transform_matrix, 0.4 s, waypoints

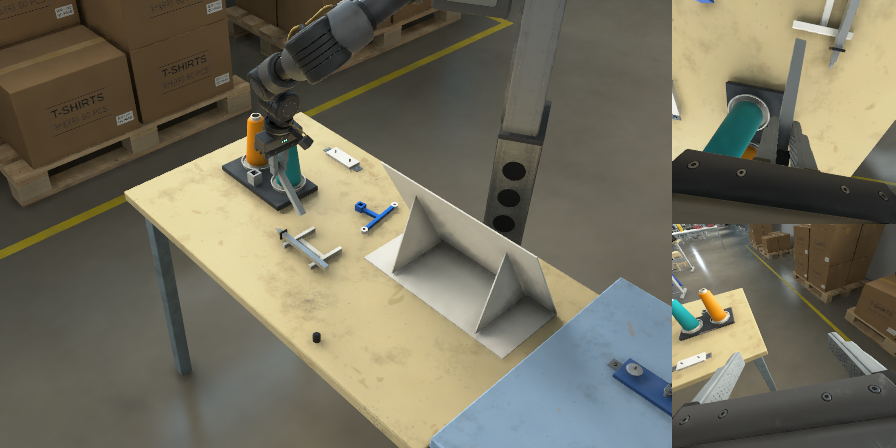R 461 -277 252, 69 58 -42, 68 -73 10, 110. L 436 395 138, 9 -10 -99, 54 84 -4, 15. Camera -158 1782 1211, 23 -73 -64, -95 -31 1
right matrix: 0.249 0.675 0.694 0.461 0.358 -0.730 0.582 -0.277 0.900 0.104 -0.423 0.252; gripper: 0.110
left matrix: -0.834 0.544 0.093 0.436 0.535 0.839 -0.103 0.395 -0.134 -0.036 -0.990 0.138; gripper: 0.015

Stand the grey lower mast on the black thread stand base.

right matrix: 0.249 0.675 0.694 0.461 0.358 -0.730 0.582 -0.277 0.900 0.103 -0.423 0.251
left matrix: -0.693 0.526 0.492 0.499 0.423 0.850 -0.313 0.351 -0.583 -0.009 -0.812 0.182; gripper: 0.000
